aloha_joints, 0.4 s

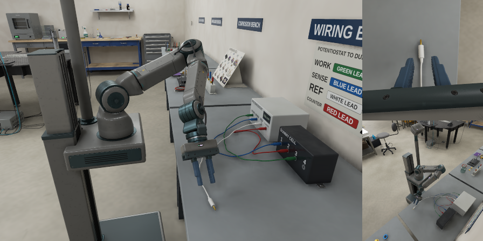R joints -16 66 -76 133 -67 -31 -49, 337 -389 910, 5 -64 -77, -100 -7 0, 30. Torso joints 531. Base. Camera 140 -969 1375, 19 90 -40, 98 -21 -1
[-0.283, 1.145, -1.328, 2.317, -1.175, -0.541, -0.848, 0.27, 0.531, 0.000, 0.000, 0.000]

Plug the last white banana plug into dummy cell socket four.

[-0.189, 1.235, -1.263, 2.226, -1.107, -0.549, -0.834, 0.27, 0.530, 0.000, 0.000, 0.000]
